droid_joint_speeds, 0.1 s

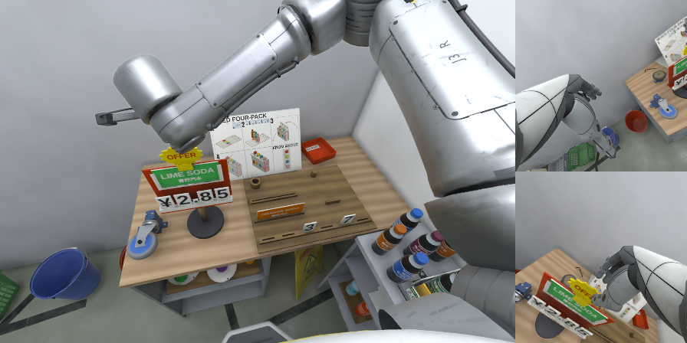R joints 110 30 -98 117 59 -75 115, 588 106 1257, 8 0 -100, 99 6 8, 34, tips 15 26 134, 25 77 135, 4 75 135, -11 74 131. L joints -4 83 51 126 92 -100 30, 418 531 1414, 0 0 -100, -100 0 0, 104, tips 9 10 133, 25 -112 135, 7 -113 135, -11 -113 131. Torso joints 911. Base. Head -12 48. Camera 132 -12 1608, 65 -14 -75, -21 -98 0

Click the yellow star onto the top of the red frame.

[0.16, 0.08, 0.16, 0.25, 0.19, -0.17, 0.09, 0.62, 0.000, 0.000, 0.000, 0.000, 0.000, 0.000, 0.010, -0.005, -0.003, 0.000, 0.000, 0.000, 0.00, -0.01, 0.01, 0.00, 0.00, -0.01, 0.00, 0.00, 0.000, 0.000, 0.000, 0.000, 0.000, 0.000, 0.000, 0.000, 0.000, 0.000, 0.000, 0.000, 0.001, 0.000, 0.000, 0.00, 0.00, 0.00]
